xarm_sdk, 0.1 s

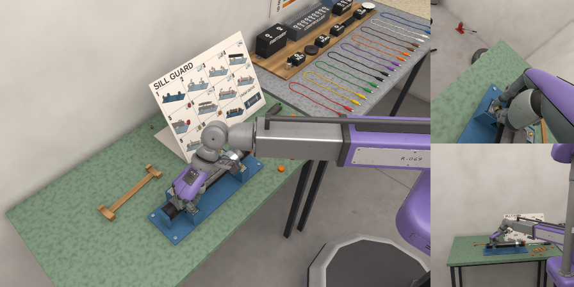R 592 484 80, 0 0 -100, 6 100 0, 0, tips 8 39 122, 23 54 121, 7 36 81, -9 31 75, -17 32 65. Base. Camera 198 811 929, 45 -48 -75, -75 -66 -2
arm.set_servo_cartesian([591.7, 484.3, 80.5, 179.9, -0.1, 176.7])
arm.set_gripper_position(0)
arm.move_thumb(8.2, 39.4, 122.1)
arm.move_index(22.8, 54.0, 120.9)
arm.move_middle(6.6, 36.3, 80.8)
arm.move_ring(-8.7, 30.8, 75.1)
arm.move_little(-17.4, 31.8, 65.0)
base.move(0.0, 0.0, 0.0)

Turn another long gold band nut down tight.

arm.set_servo_cartesian([592.1, 484.0, 80.6, 179.9, -0.1, 176.7])
arm.move_thumb(16.2, 48.4, 118.6)
arm.move_index(19.9, 49.8, 119.9)
arm.move_middle(6.9, 35.1, 79.9)
arm.move_little(-17.3, 31.8, 65.1)
base.move(0.1, 0.0, 0.0)
